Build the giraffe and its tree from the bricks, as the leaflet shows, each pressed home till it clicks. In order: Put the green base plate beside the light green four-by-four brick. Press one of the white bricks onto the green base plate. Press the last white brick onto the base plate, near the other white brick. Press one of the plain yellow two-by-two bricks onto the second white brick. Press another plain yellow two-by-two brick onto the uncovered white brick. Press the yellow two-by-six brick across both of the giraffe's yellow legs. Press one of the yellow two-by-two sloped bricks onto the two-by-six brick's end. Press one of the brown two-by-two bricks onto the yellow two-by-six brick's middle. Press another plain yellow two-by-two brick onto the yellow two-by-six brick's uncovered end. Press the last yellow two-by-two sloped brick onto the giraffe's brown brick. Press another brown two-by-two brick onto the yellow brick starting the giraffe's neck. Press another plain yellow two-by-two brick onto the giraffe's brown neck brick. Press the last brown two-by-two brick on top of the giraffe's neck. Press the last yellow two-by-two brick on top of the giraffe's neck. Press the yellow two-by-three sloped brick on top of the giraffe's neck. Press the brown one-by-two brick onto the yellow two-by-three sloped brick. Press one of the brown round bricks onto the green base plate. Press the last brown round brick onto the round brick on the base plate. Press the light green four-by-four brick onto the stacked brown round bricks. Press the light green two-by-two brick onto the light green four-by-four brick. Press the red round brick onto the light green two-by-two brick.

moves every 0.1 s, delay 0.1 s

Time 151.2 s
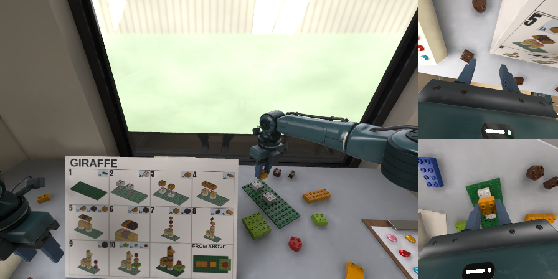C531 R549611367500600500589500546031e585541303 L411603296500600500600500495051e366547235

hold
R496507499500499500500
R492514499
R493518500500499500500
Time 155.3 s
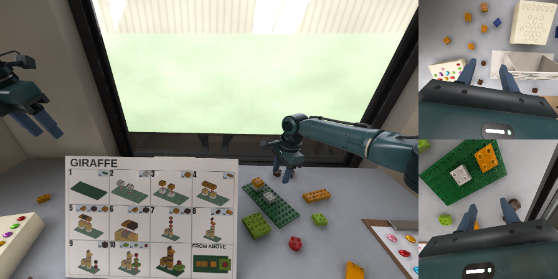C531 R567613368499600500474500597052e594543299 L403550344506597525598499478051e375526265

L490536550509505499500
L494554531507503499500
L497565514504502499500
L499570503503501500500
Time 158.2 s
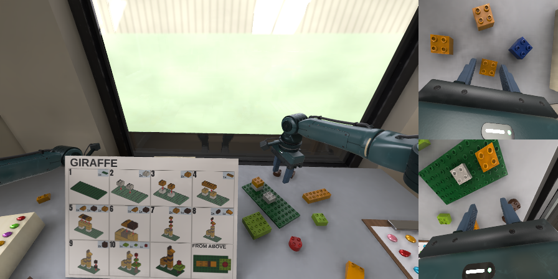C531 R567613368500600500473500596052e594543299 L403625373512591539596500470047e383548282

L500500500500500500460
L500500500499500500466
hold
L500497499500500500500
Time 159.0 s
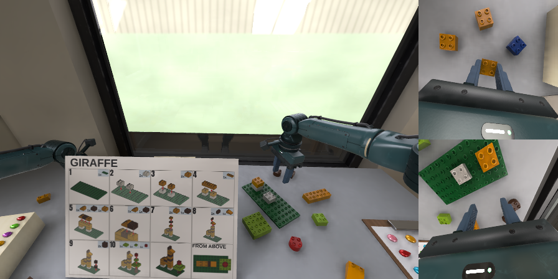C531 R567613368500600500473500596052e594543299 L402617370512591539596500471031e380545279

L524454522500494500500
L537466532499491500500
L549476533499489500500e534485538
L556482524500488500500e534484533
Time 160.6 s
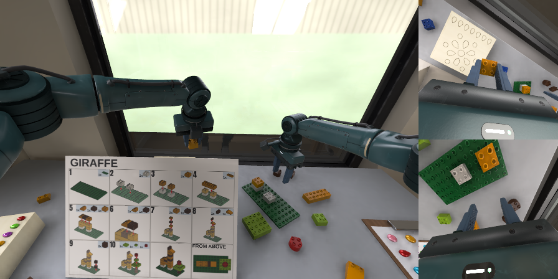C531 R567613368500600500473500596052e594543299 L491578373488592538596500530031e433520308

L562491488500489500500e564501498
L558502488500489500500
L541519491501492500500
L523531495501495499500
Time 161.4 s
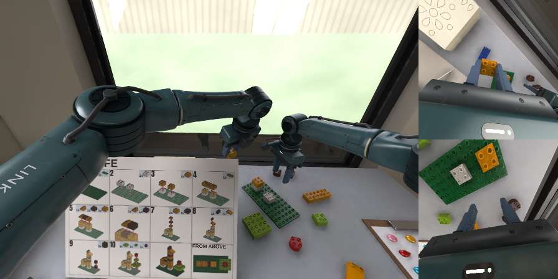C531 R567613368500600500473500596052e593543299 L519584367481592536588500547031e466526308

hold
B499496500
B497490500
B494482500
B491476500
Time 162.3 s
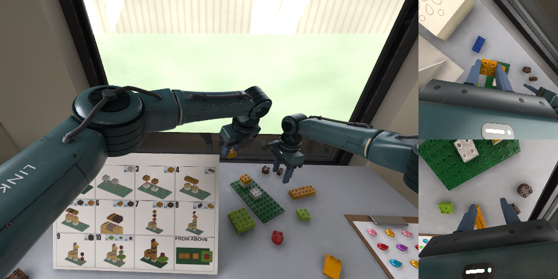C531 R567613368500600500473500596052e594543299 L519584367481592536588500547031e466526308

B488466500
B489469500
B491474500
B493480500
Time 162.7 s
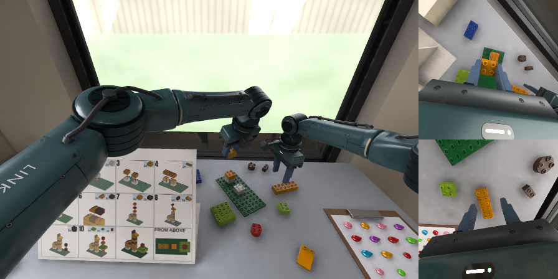C531 R567613368500600500473500596052e593543299 L519584367481592536588500547031e465526308

B495486500
B498493500
hold
hold
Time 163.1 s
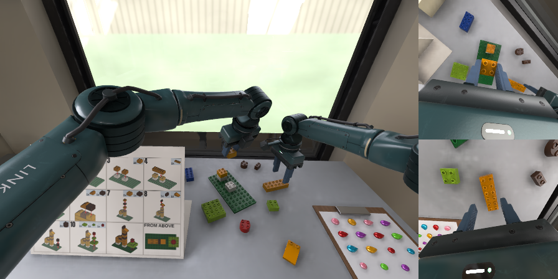C531 R566613368500600500473500596052e593543299 L519583367481591536588500547031e465526308

hold
hold
hold
L501516500
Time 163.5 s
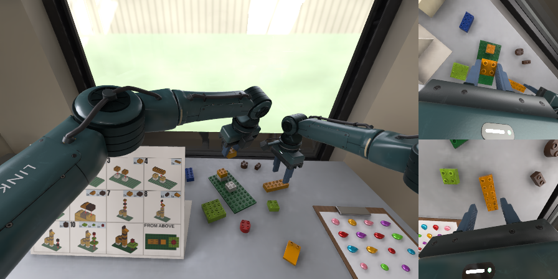C531 R567613368500600500473500596052e594543299 L519584367481592536588500547031e466526308

L501533500
L502547500
L502550500
L502545499e508523501
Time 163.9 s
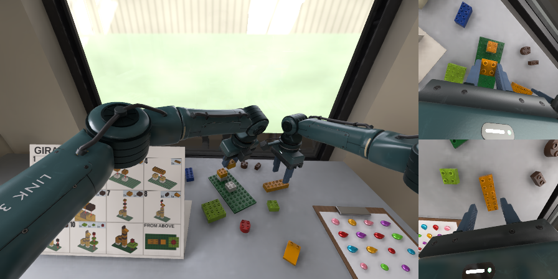C531 R567613368500600500473500596052e594543299 L520598367481592535588500547031e466533309

L501536499
L501520500
hold
L500500500
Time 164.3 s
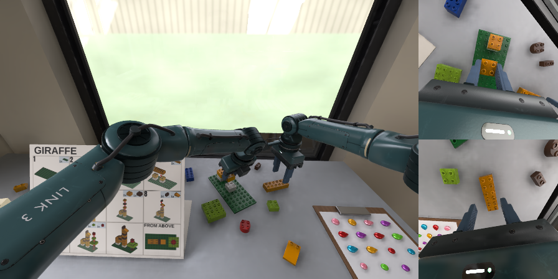C531 R567613368500600500473500596052e594543299 L520610367481592536588500547031e468541309

hold
L501501500
L504506500500501500500
L507511500
L506513500
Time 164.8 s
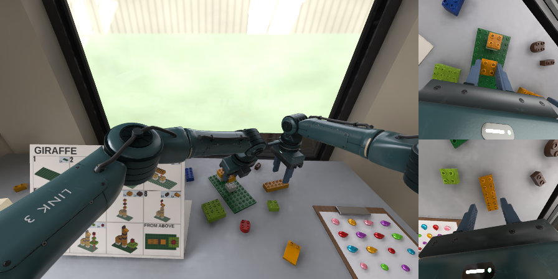C531 R567613368500600500473500596052e594543299 L521612367482592536589500546031e469542308

L502512500
L500510500
L500508500
L500506500
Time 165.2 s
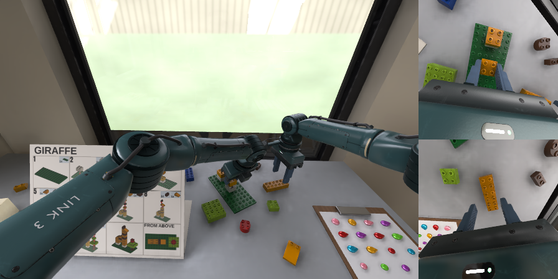C531 R567613368500600500473500596052e594543299 L522617367482592536589500546031e471545308

L500505500
L500508500
L500512500
L500515500
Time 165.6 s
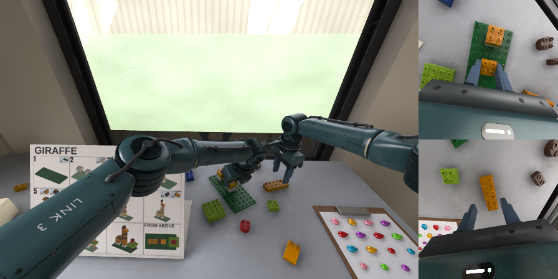C531 R567613368500600500473500596052e594543299 L522619367482591536589499546031e472547308

L500516500
L500517499
L500515499
L500509499
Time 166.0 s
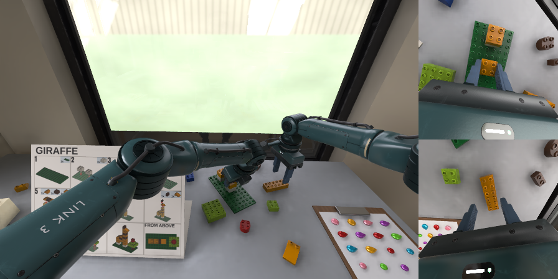C531 R567613369500600501473500596052e594544300 L523619368481591537589499546031e473548308

L500503500
L500501500
hold
hold
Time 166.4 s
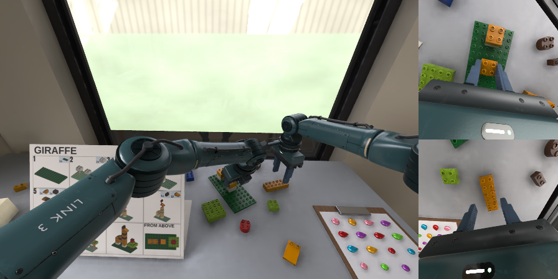C531 R567613368500600500473500596052e594543299 L522619367482591537589499546031e472548307

hold
R499516502 L500501499
R497531504
R497536503
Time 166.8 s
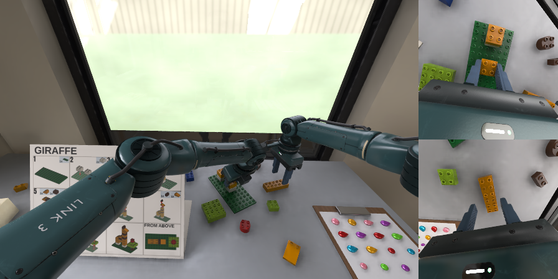C531 R566617369500600500473500596052e593544300 L522619367482591536589499546031e472548307

R498528502
R500516501
hold
hold
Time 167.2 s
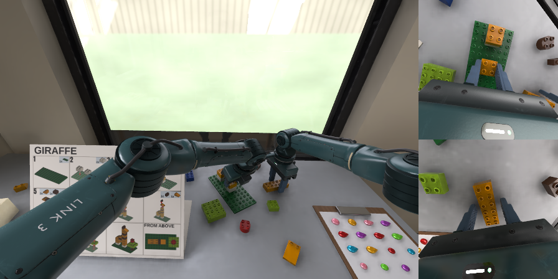C531 R566627369500600500473500596052e589551301 L522619367482591536589499546031e472548307

hold
R500500500500500500460 L500501500500500500521
R500500500500500500460
R500500500500500500460
R500500500500500500461
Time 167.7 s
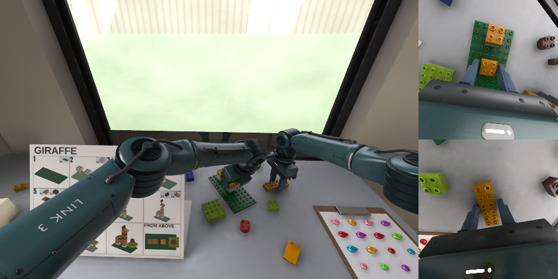C531 R566627369500600500473500596035e589551301 L522619367482591536589500546045e472548307

hold
hold
R500492500 L500492500
R500478500 L500477500e497482502
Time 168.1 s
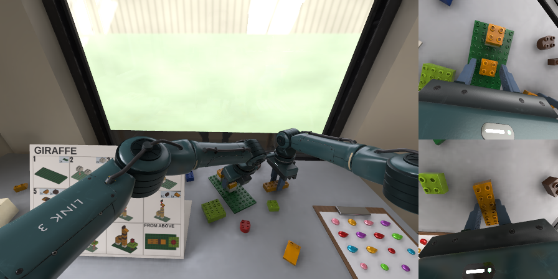C531 R566627369500600500473500596030e589551301 L522619367482591536589500546052e472548307

R504466499500506500500 L500460500
R511463495500517500500e515477494 L500446500499501500500
R522467491500529501500 L500438500
R530474488500538501500 L500433501500501500500
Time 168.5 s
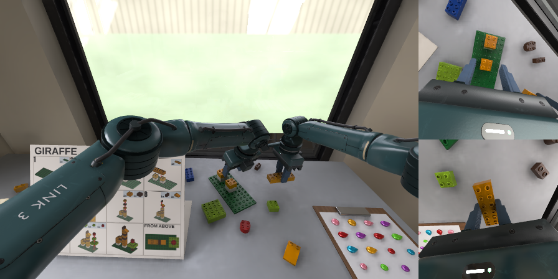C531 R569614368500600501489500599030e593545299 L522601367482592536589500545052e470539308

R536479486500544501500 L500430500500501500500
R536482486500546500500e525487482 L500431500e503467491
R536483486500546500500e522487482 L495433500499501500500e500467489
R535484486499544500500e520490482 L486435498499502500500e491467491
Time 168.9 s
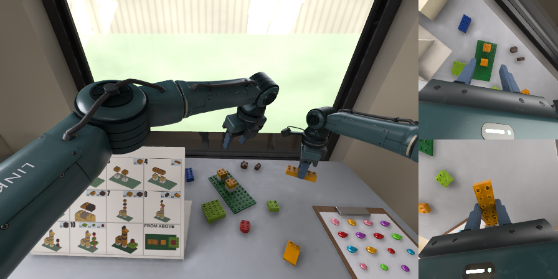C531 R583604363500600501550499587030e605539292 L522572367483592536590500544052e468524306

R532486487500539501500e518493485 L469447495499503499500
R525489490500532500500e513494488 L451464492499505499500
R515493494500520500500 L438483490498506499500
R507497498500509500500 L433494489498506499500
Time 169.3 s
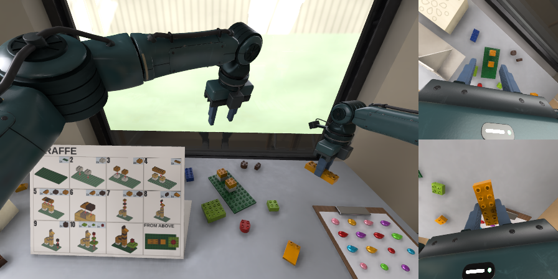C531 R595599358500600500586500550030e612535285 L507552364486592536592499539052e455511305

L431501489498505500500
R500500500 L433503489497505500500e432501486
L432503488497506500500e435503481
L431503488497506500500e437508477
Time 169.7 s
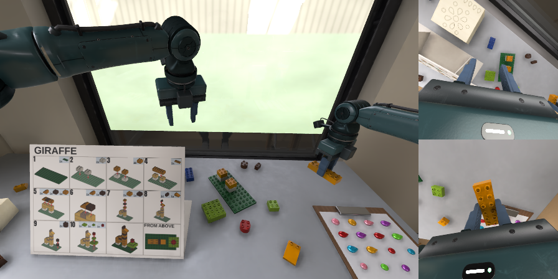C531 R597599358500600500589500546030e613535284 L479552360489593534595500531052e425509302

L431503488498506500500e442511474
L431503489498506500500e446514471
L432502488497505500500e452515469
L432502488497505500500e457516467
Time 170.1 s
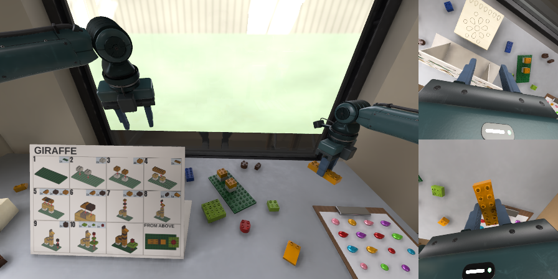C531 R597598358500600500589500547030e613535284 L450553355493594532597500522052e399513291

L433502489498506500500e462517466
L431502489498506500500e466518466
L431502488497506500500e471518467
L432501488498506500500e477516470
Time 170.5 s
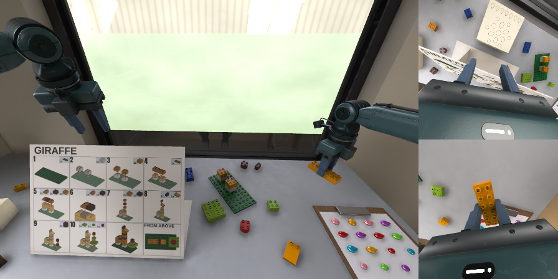C531 R597598358500600500589500547030e613535284 L425553351496595530599499515052e383520276

L431501488498506501500
L431501488498505501500
L433502488498505501500
L433502488498506500500
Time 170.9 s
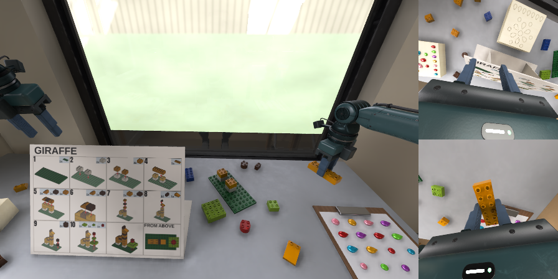C531 R597599358500600500588500547030e613535284 L393554346499596527600500506052e374528264

L433502488497506500500
L432502489497506501500
L434509489498506501500e499499495
L438520489498506501500e499501497
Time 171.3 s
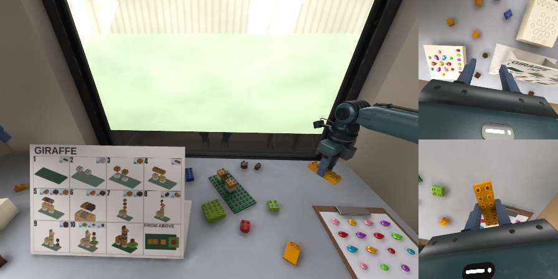C531 R597599358500600500588500547030e613535284 L364555341502597523600499497052e371531259

L450535491499505501500
L467553495499503502500
L484563498499502501500
R500500500 L495568499
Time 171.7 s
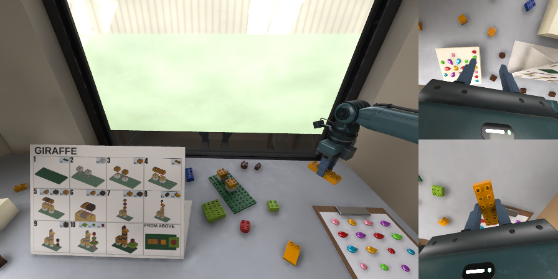C531 R597599358500600500588500547030e613535284 L346572338502598521600500491052e370534257

L499564500500501501500
L500555500
L501537500
L501517500
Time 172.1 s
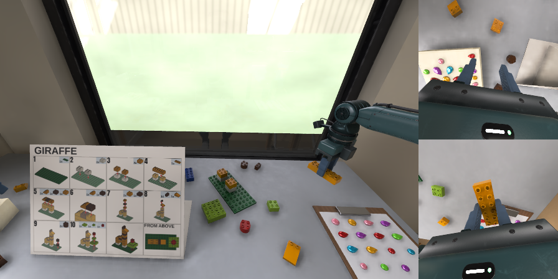C531 R597599358500600500589500547030e613535284 L345597338502598521599500489052e369541255

hold
L500500500
hold
B500501500
B501504500
B501508500
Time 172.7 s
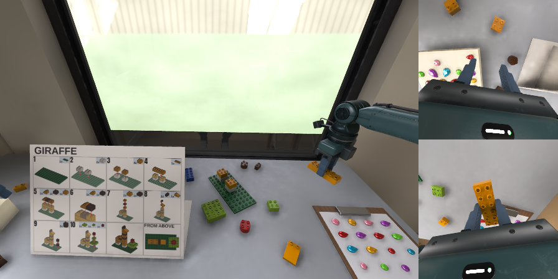C531 R596599358500600500588500547030e613535284 L346600338502598521599500489052e369541255

B502512500
B502516500
B503520500
B504524500
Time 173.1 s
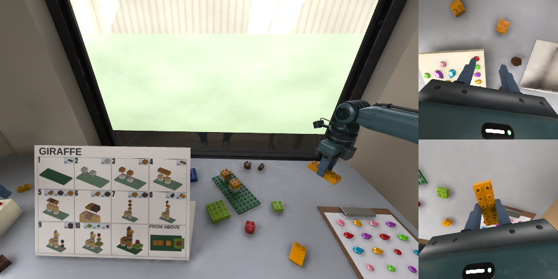C531 R596599358500600500588500547030e613535284 L346600338502598521599500489052e369541255

B505527500
B505530500
B505532500
B505535500
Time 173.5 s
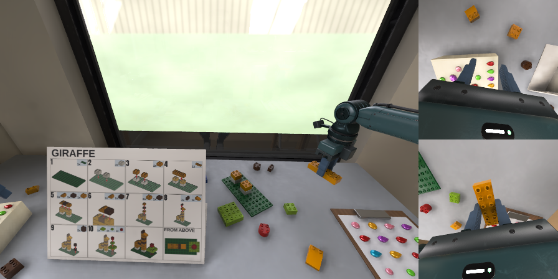C531 R596599358500600500588500547030e613535284 L346600338502598521599500489052e369541255

B505536500
B506538500
B506539500
B506540500
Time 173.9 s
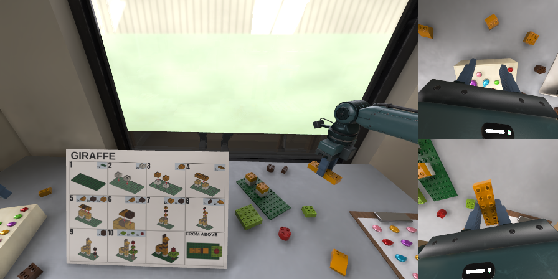C531 R596599358500600500589500547030e611535285 L346600338502598521599500489052e367541255

B506539500
B506539500
B506539500
B506537500
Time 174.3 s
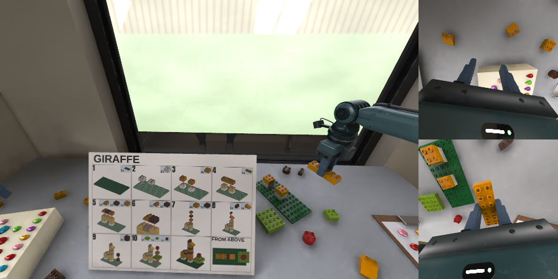C531 R596599358500600500588500547030e613535284 L346600338502598521599500489052e369541255

B506535500
B505533500
B505532500
B504529500
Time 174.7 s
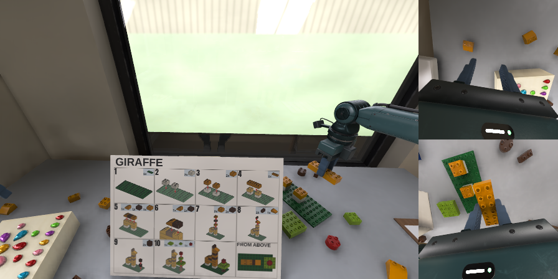C531 R596599358500600500588500547030e613535284 L346600338502598521599500489052e369541255

B504525500
B503521500
B503518500
B502514500
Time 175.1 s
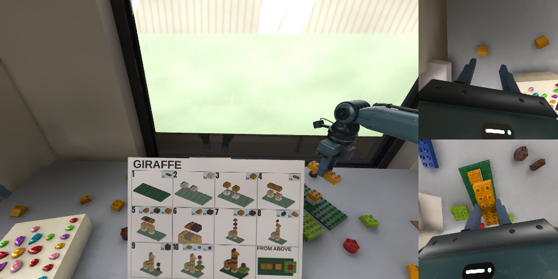C531 R597599358500600500589500547030e613535284 L346600338502598521599500489052e369541255

B502510500
B501505500
hold
hold
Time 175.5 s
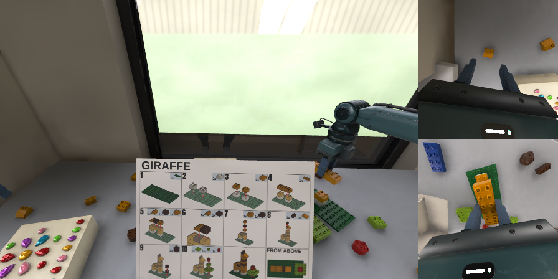C531 R597599358500600500589500547030e613535284 L346600338502598521599500489052e369541255

hold
hold
R499513500
R498524500
